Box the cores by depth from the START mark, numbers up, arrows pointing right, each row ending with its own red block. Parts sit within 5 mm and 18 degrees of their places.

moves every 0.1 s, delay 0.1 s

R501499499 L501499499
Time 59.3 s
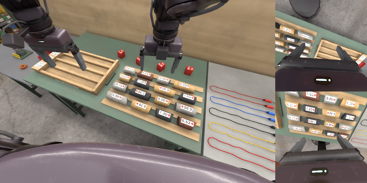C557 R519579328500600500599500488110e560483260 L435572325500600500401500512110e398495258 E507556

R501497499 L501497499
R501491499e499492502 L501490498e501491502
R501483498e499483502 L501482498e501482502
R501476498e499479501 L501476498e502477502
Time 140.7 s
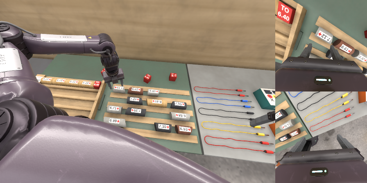C558 R621604273500600500590500456110e613508202 L467642350500600500596500526063e405547320 E526557

L532499489500529500500e528494517
L532499489500528499500e529493515
L532499488500528499500
L531499488500529500500
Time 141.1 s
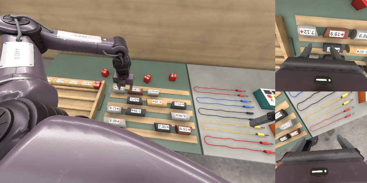C558 R621604273500600500590500456110e613508202 L482642346500600500598500482063e416545327 E526557

L532499489500529500500
L532500489500528500500
L532500489500528499500
L532499489500529499500
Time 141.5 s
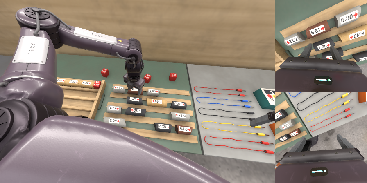C558 R621603273500600500590500456110e613508202 L496642341499600500581501441063e429543332 E526557

L532499489500529500500
L532500489500529500500e537493504
L531501488500529500500
L531502489500528499500
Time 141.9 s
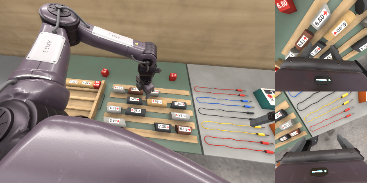C558 R621604273500600500590500456110e613508202 L511642336499600500547500412063e444541335 E526557

L530505489500527499500
L529506490500527500500
L524507492500522500500
L518506493500517499500
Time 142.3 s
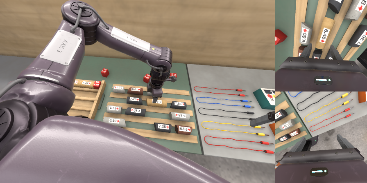C558 R621604273500600500590500456110e613508202 L525644332499600500506500400063e459541335 E526557

L510504496500510499500
L503502498500505500500
L500500499
hold
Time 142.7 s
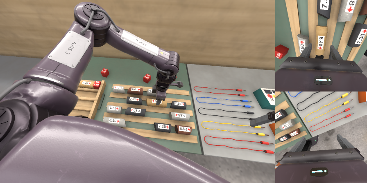C558 R621604273500600500590500456110e613508202 L530646330499600500488500401063e465542334 E526557

hold
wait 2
L497500500
hold
L497500499
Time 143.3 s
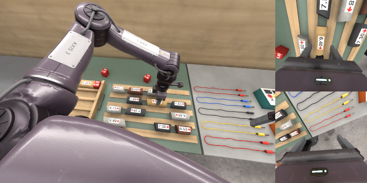C558 R621604273500600500590500456110e613508202 L530646330499600500488500401063e465542334 E526557

L498499499
hold
hold
L500507501
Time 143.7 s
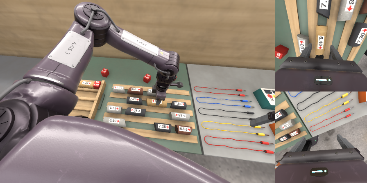C558 R621604273500600500590500456110e613508202 L530646330499600500488500401063e465542334 E526557

L500516502500500499500
L499521501
L499522500
L499519499
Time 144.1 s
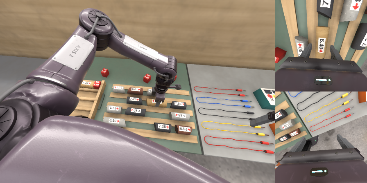C558 R621604273500600500590500456110e613508202 L530654331500600500488500401063e466545334 E526557

L499514499
L499509499
L499505499
hold
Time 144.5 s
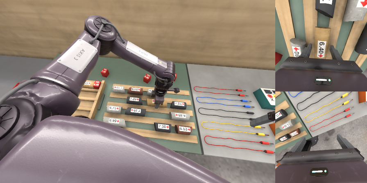C558 R621604273500600500590500456110e613508202 L530660330500600500488500401063e468549334 E526557

hold
L499499500
hold
L499499500500500500467
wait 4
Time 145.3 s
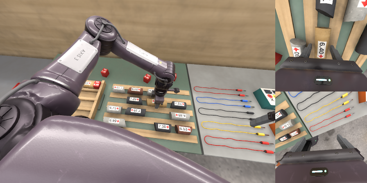C558 R621604273500600500590500456110e613508202 L530660331500600500488500401063e468550334 E526557

hold
L499498499
L499493499
L498484500
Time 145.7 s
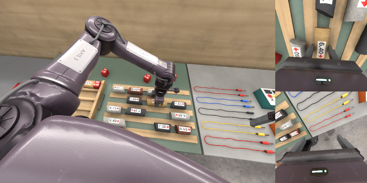C558 R621604273500600500590500456110e613508202 L530660330500600500488500401047e468550334 E526557

L498466500
L496453499500498500500
L490456500500495500500
L480469502500491500500e478482501
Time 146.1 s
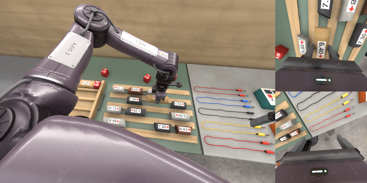C558 R621604273500600500590500456110e612508202 L529645330500600500490500400047e464543334 E526557

L467483504500485500500e469490502
L456493506500480500500e459498502
L448498506500477500500e451503500
L445499506500475500500e448504496
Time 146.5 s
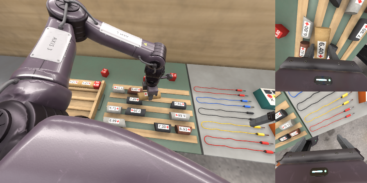C558 R621604273500600500590500456110e613508202 L514639333500600500515500401047e449538335 E526557

L444499506500475500500e448503491
L445498506500475500500e448503486
L445498506500475500500e449505482
L446498506500475501500e451507479
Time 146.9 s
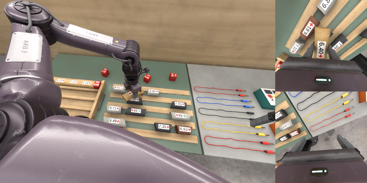C558 R621603273500600500590500456110e613508202 L490639336501600500552500415047e425539330 E526557

L445498506500474501500e452508474
L445498506500474500500e454510469
L445498506500475500500e457510466
L446498506500475500500
